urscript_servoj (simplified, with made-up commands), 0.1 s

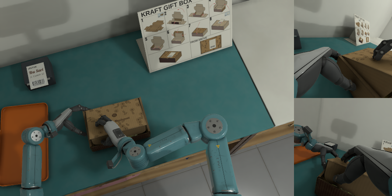R joints 107 19 -93 117 24 -75 117, 571 72 117, 33 49 -81, 94 -4 35, 56, tips 14 11 124, 21 80 125, 5 84 126. L joints 70 30 -35 69 96 -67 12, 656 125 53, -32 -75 -57, -93 37 4, 90, tips 15 5 124, 21 -100 125, 4 -99 125. Torso joints 135. Base. Camera 180 9 1338, 36 -12 -93, -30 -95 0
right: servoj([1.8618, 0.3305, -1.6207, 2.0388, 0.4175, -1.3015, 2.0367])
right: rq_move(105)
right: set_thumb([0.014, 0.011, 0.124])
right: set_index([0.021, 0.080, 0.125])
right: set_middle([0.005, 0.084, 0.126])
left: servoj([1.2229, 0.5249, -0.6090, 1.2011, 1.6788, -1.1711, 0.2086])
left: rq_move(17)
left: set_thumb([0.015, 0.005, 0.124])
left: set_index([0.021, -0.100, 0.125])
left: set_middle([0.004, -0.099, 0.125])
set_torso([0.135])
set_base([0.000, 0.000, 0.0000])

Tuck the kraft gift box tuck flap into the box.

right: servoj([1.8462, 0.3252, -1.6357, 2.0558, 0.3961, -1.3187, 2.0565])
right: rq_move(146)
right: set_thumb([0.014, 0.016, 0.124])
right: set_index([0.021, 0.081, 0.125])
right: set_middle([0.004, 0.080, 0.125])
left: servoj([1.2228, 0.5234, -0.6091, 1.1967, 1.6797, -1.1725, 0.2045])
left: rq_move(23)
left: set_index([0.021, -0.097, 0.126])
set_base([0.000, 0.000, -0.0001])
